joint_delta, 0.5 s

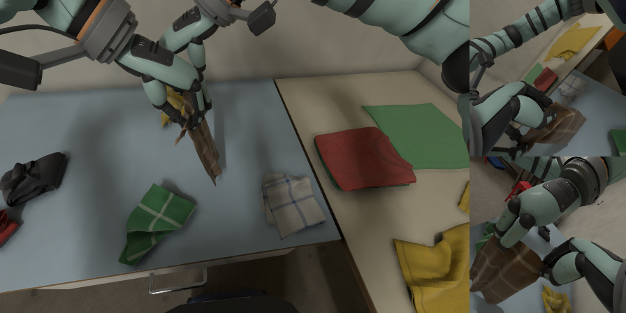R joints 116 45 -67 87 141 -78 -2, 516 44 364, 0 2 -100, -3 100 2, 0, tips 12 36 103, 17 48 105, 4 50 105. L joints 104 63 -53 115 138 -81 14, 437 42 362, 0 -2 -100, -3 100 -2, 0, tips 14 -37 102, 19 -48 105, 4 -48 104. Torso joints 127. Base. Head -5 38. Camera 228 -7 566, 57 -7 -82, -8 -100 3

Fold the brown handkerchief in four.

R516538505651468554594501t505526486i499481491m500490495 L522554521641491549605500t503476486i497519491m499508496 B500500500
